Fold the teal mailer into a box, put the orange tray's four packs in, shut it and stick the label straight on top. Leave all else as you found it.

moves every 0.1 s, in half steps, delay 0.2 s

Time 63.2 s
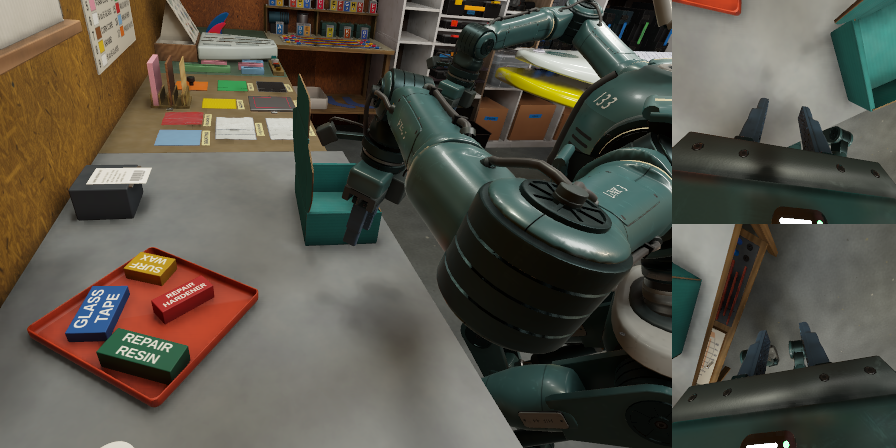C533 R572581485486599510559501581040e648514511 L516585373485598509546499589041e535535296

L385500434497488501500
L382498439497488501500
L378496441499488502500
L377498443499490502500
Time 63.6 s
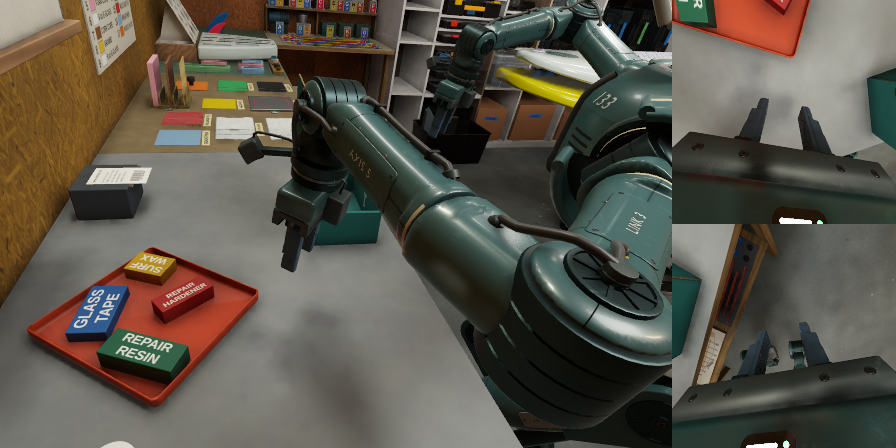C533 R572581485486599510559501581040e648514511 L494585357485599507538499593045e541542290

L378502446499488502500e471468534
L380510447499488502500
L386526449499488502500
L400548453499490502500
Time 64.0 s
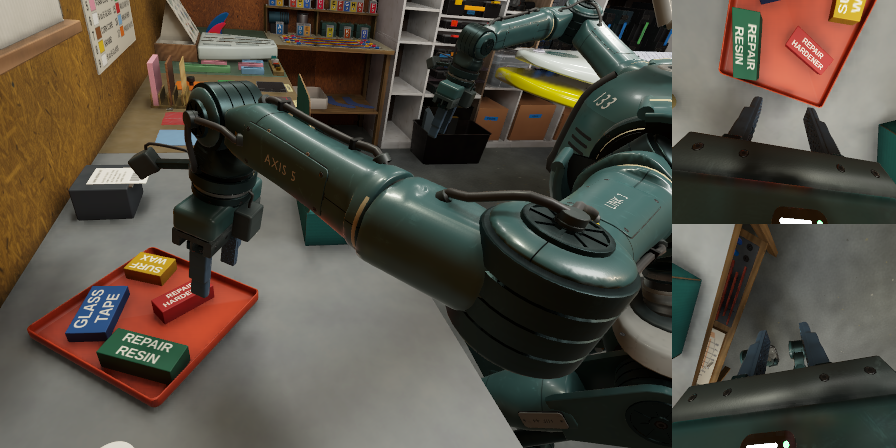C533 R572581485486599510559500581040e648514511 L468585345484599506529499596056e537537295

L423548465499492502500
L448536477
L473518490499498502500
hold
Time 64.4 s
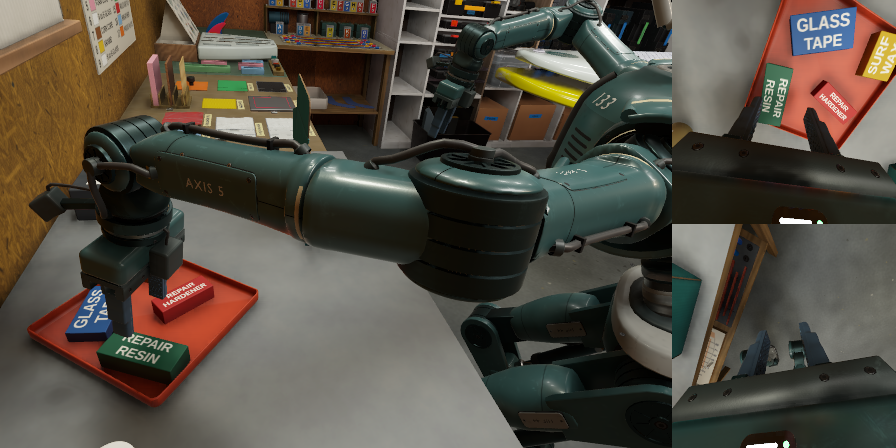C533 R572581485486599510559500581040e648514511 L450594336484599504523500597056e529534305

hold
hold
L517500496
L534504491
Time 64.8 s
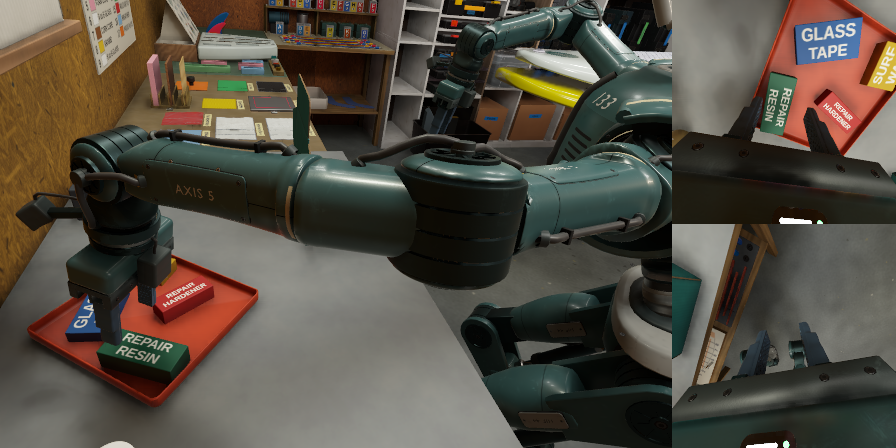C533 R572581485486599510559501581040e648514511 L448595335484599504522500597056e527534308

L535522489501500503500
L527544491
L515554495
L506550499
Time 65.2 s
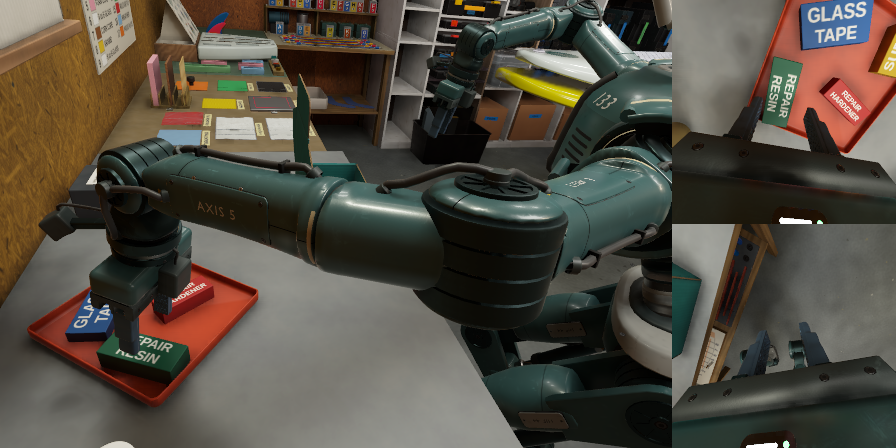C533 R572581485486599510559501581040e648514511 L454599334482598504522500597056e531536302

L500542500
L500534500500500500483
L499522497
L499508494
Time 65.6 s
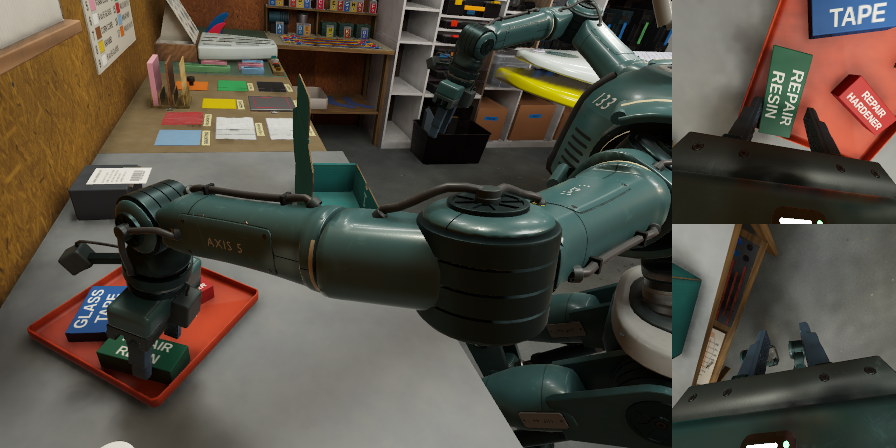C533 R572581485486599510559501581040e648514511 L455609334482598504522500597056e531539301

hold
hold
hold
hold
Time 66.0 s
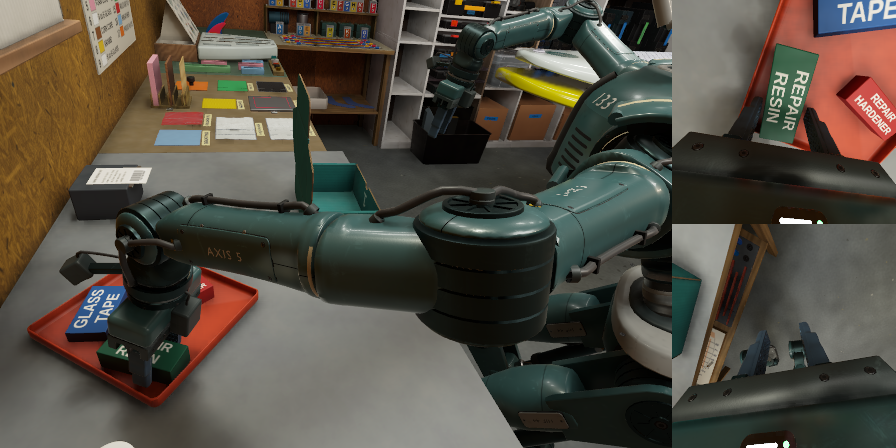C533 R572581485486599510559501581040e648514511 L454611333482598504522500597056e531540301

hold
hold
L503478502
L508454505
